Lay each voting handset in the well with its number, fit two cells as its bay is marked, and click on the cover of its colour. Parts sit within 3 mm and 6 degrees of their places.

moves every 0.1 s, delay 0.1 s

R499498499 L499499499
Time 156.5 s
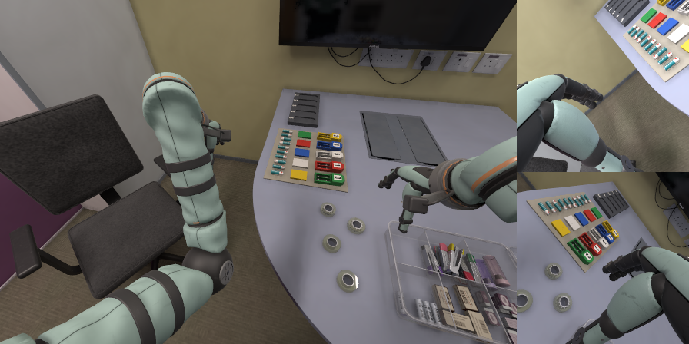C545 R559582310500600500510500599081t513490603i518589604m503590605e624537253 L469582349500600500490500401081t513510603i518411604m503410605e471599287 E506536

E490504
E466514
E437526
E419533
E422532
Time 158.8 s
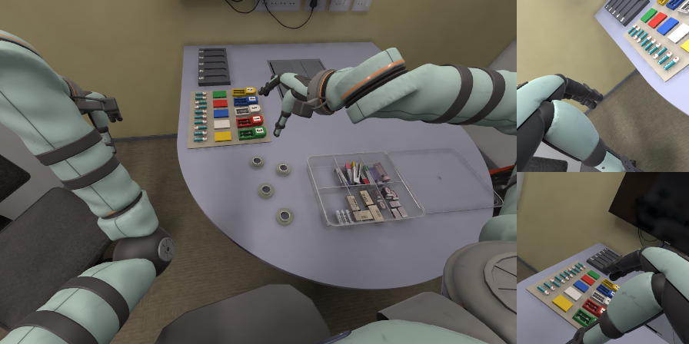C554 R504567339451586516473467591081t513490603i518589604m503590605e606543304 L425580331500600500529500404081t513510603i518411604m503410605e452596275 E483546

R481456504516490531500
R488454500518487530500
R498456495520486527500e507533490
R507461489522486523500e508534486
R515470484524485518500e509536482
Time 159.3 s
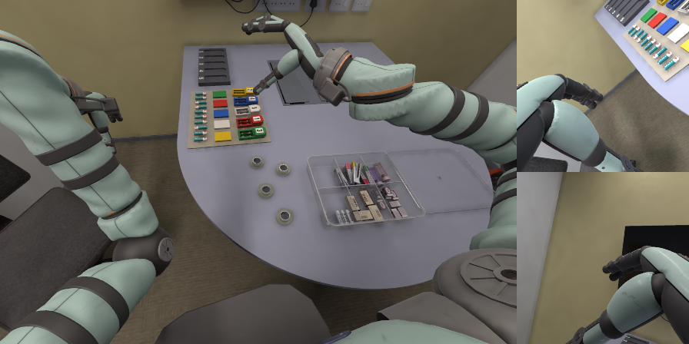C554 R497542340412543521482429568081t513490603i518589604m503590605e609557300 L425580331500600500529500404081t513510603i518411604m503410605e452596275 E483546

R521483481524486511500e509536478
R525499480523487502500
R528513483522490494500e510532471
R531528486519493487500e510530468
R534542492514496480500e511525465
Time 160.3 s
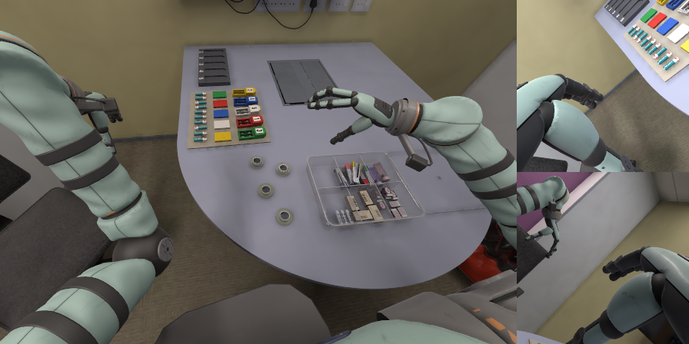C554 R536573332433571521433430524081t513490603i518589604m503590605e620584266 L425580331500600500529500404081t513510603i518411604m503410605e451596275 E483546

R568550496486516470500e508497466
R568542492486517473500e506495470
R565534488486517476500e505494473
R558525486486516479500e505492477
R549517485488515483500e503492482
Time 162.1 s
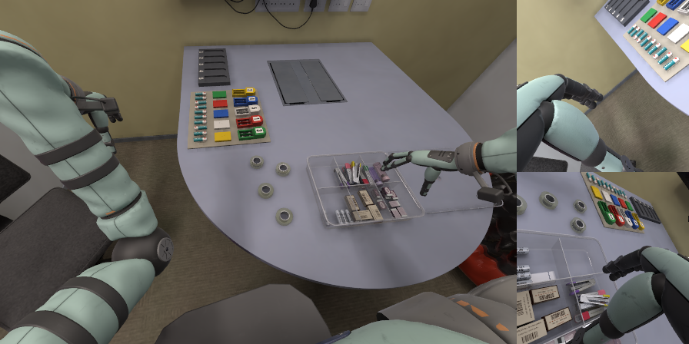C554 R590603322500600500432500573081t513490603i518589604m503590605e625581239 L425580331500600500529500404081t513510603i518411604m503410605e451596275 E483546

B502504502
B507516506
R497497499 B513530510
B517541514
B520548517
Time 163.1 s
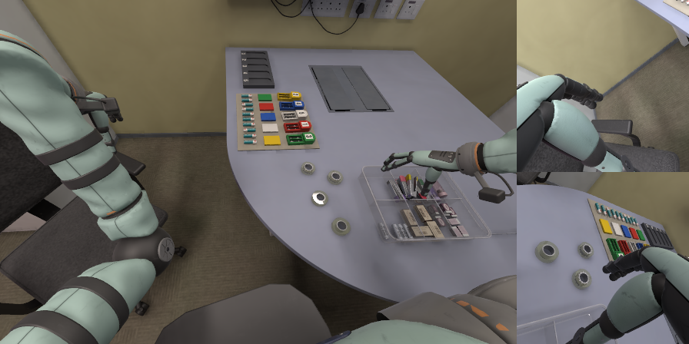C554 R592602322501600500432500573081t513490603i518589604m503590605e629580238 L426580331500600500529500404081t513510603i518411604m503410605e455596275 E483546

hold
hold
hold
hold
hold
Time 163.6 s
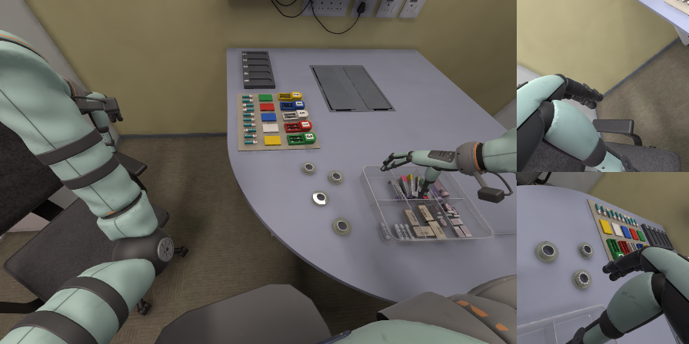C554 R590603322499600500432500573081t513490603i518589604m503590605e624581239 L425580331499600500529500404081t513510603i518411604m503410605e450596275 E483546

hold
hold
hold
L499500499
R498497499e500502502 L498503499e495505501
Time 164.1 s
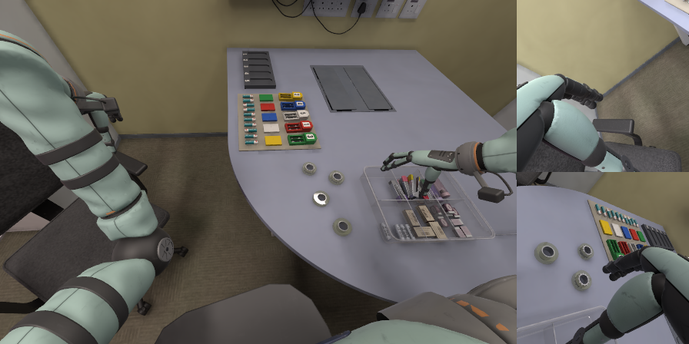C554 R590603322500600500432500573081t513490603i518589604m503590605e624581239 L425580331500600500529500404081t513510603i518411604m503410605e451596275 E483546

Re501503503 L498506499e496509502
R499497499e501505503 L499508499e500510503
Re501506503 L500509499e505510504
Re501508504 L500515500499500500500e505514504
Re501509505 L498522501498500499500e501520504
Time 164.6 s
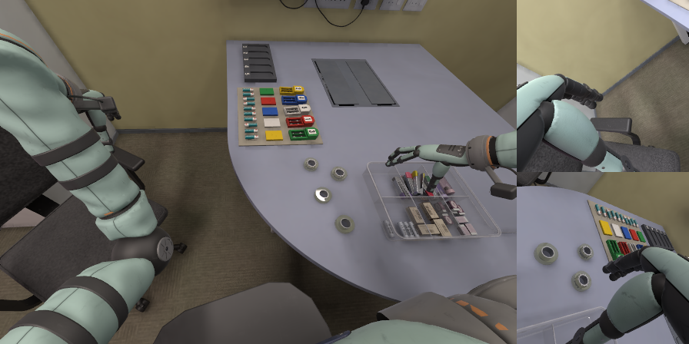C556 R591598320500600500432500573081t513490603i518589604m503590605e626577238 L426580329500600499529499404081t513510603i518411604m503410605e452596273 E483546

R499497499e501510505 L498528503497500499500e499524504
Re501512506 L498531504497500499500e499526504
Re501513506 L498533504497500499500e499529504
Re501513507 L498536503497500499500e499531503
Re500513508 L498538503497500499500e499532502
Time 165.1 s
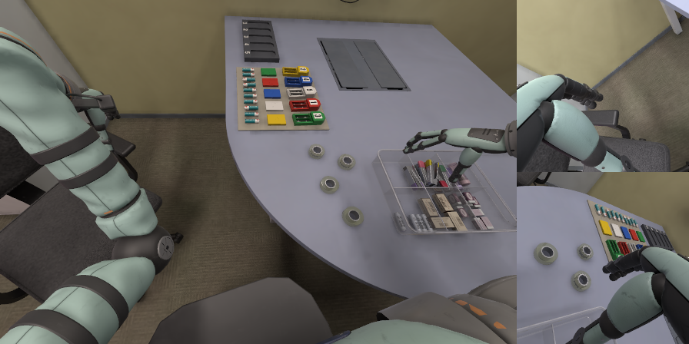C559 R593585312500600500432500573081t513490603i518589604m503590605e628570233 L428585324502600493529493404081t513510603i518411604m503410605e454596268 E483546

Re500513508 L498540504497500499500e497533502
Re500513508 L498541504496500499500e497533502
Re500513509 L497541503496500499500e497533502
Re500513509 L498540503496500498500e497533502
Re499513510 L498539502496500498500e498532503
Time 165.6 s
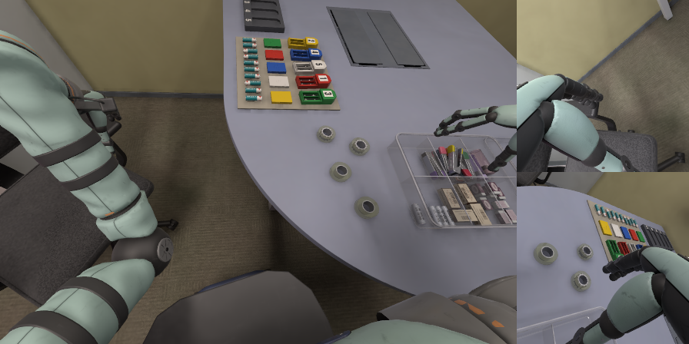C563 R596569303500600500432500574081t513490603i518589604m503590605e631562227 L430593318503599486528486405081t513510603i518411604m503410605e456599261 E483546

Re499513510 L498536502497500499500e500531504
Re499512510 L499534502497500499500e502529505
Re499511509 L499531501497500499500e501526504
R500499499e499509508 L499526501497500499500e499522502
Re499507506 L500521500498500499500e497519501
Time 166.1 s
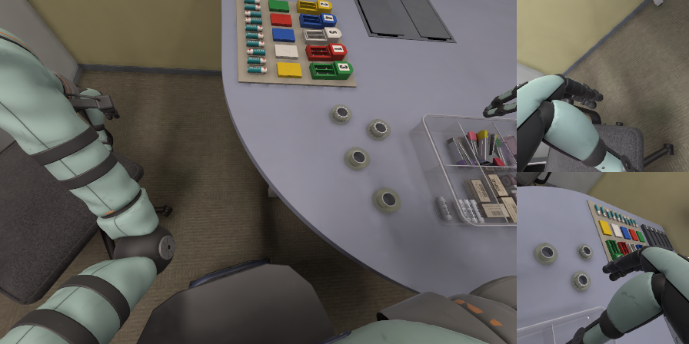C567 R599554294500600500433500574081t513490603i518589604m503590605e633554222 L432598311506598479527479406081t513510603i518411604m503410605e459600254 E483546

R499500498 L500517499498500500500e497516500
L499513499e497511500
L499507500e497507500
Le497503500
L500500499500500499500
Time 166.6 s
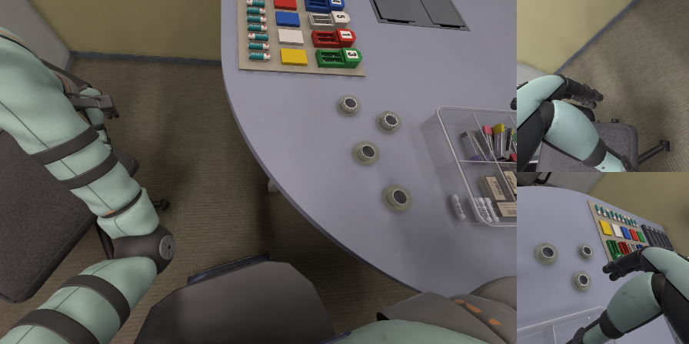C568 R600548290500600500433500574081t513490603i518589604m503590605e633551221 L433599309506597477527476407081t513510603i518411604m503410605e460602252 E483546

hold
hold
hold
hold
B504500500
B509500500
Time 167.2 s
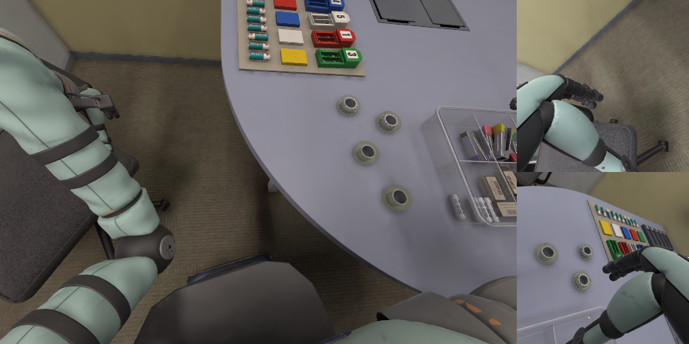C568 R600548290500600500433500574081t513490603i518589604m503590605e633551221 L433599309507597477526476407081t513510603i518411604m503410605e460602252 E483546

B514500500
B519500501
B524500501
L499499499 B529501500
B534501500
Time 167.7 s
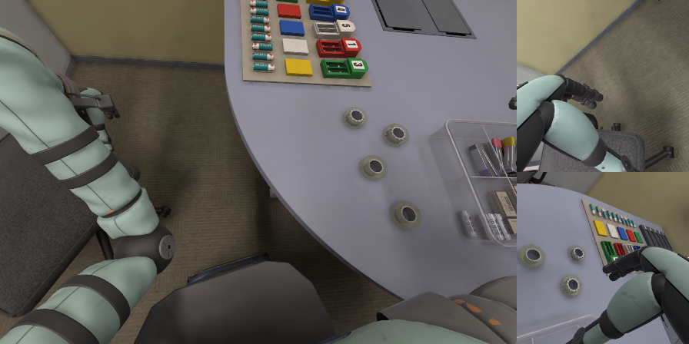C568 R600548291500600500433500574081t513490603i518589604m503590605e633551220 L433600309507597477526476407081t513510603i518411604m503410605e460602251 E483546

B538500501
B542500501
B546501501
B550501501
B554500501
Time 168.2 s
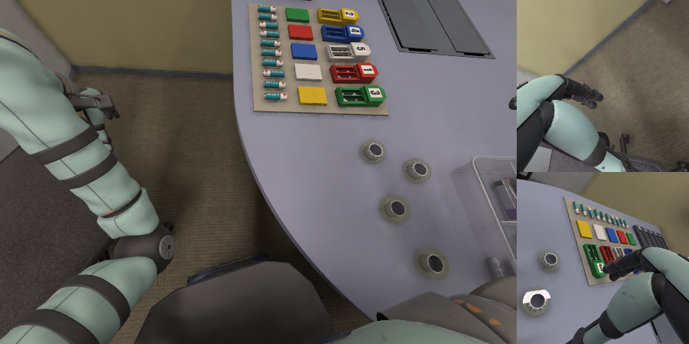C568 R600549291500600500433500574081t513490603i518589604m503590605e634551219 L433600309506597477526476407081t513510603i518411604m503410605e460602250 E483546

B558500501
B561501501
B563501501
B565500501
B567500501
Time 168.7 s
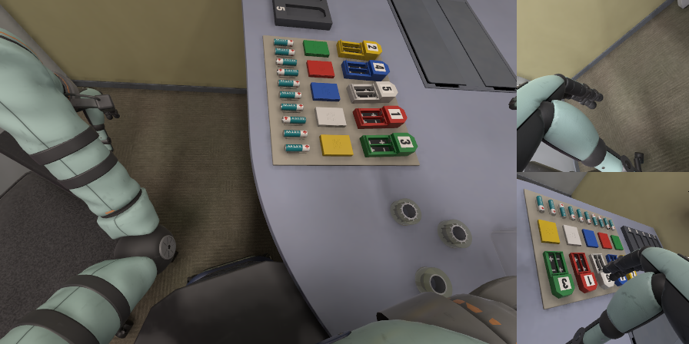C568 R600548290500600500433500574081t513490603i518589604m503590605e634551218 L433600309507597477526476407081t513510603i518411604m503410605e461602248 E483546

B569501501
B570501501
B571501501
B573501501
B573501501
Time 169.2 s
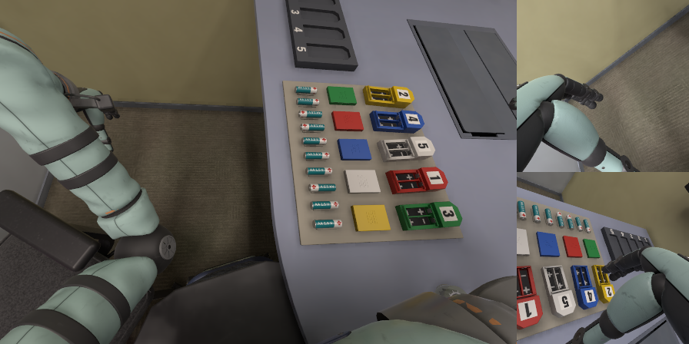C568 R600548290500600500433500574081t513490603i518589604m503590605e634551217 L433600309507597477526476407081t513510603i518411604m503410605e461602248 E483546

B572501502
B571500502
B572500501
B570501501
B569501501
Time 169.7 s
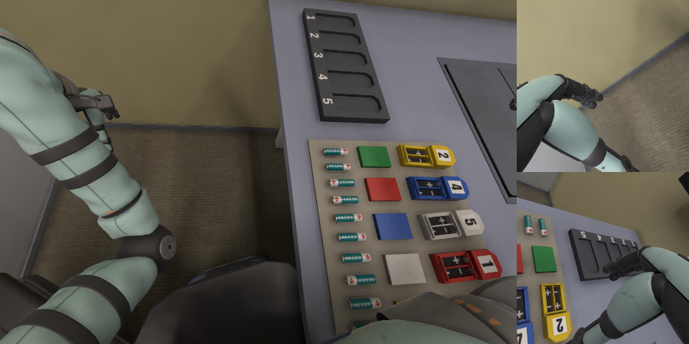C568 R600549290500600500433500574081t513490603i518589604m503590605e634551217 L433600309506597477526476407081t513510603i518411604m503410605e461602248 E483546

B566501501
B564501501
B562500501
B560500501
B556501501
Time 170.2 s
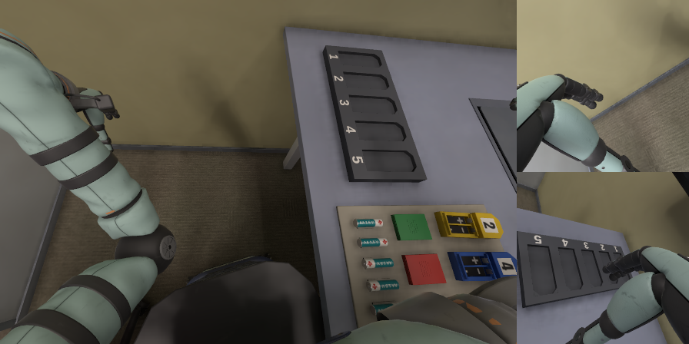C568 R600548290500600500433500574081t513490603i518589604m503590605e634551218 L433600309507597477526476407081t513510603i518411604m503410605e461602249 E483546

B552501501
B549501501
B545500501
B540500500
B535500500
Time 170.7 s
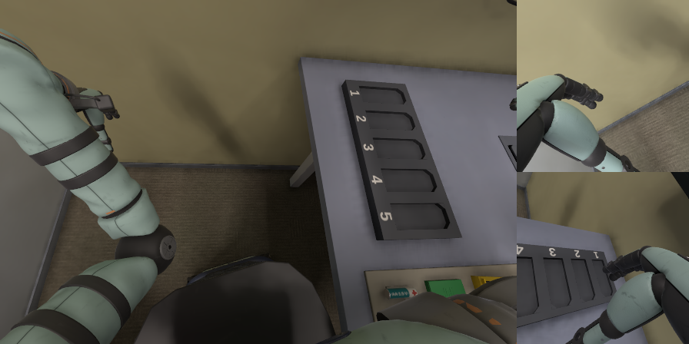C568 R600548290500600500433500574081t513490603i518589604m503590605e634551218 L433600309507597477526476407081t513510603i518411604m503410605e461602249 E483546

B531500501
B527500501
B522500500
B517500500
B512501500
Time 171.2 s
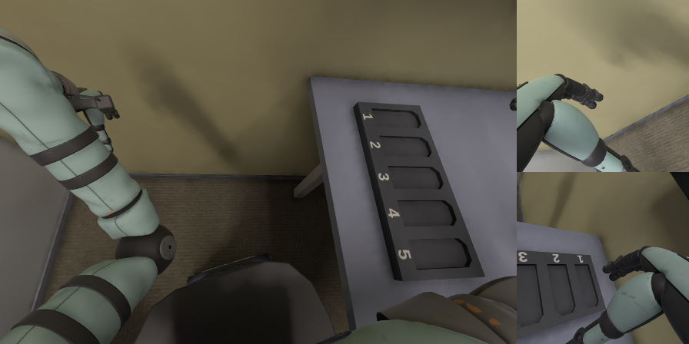C568 R600548290500600500433500574081t513490603i518589604m503590605e634551219 L433600308507597477526476407081t513510603i518411604m503410605e461602250 E483546

B507501500
hold
hold
hold
hold
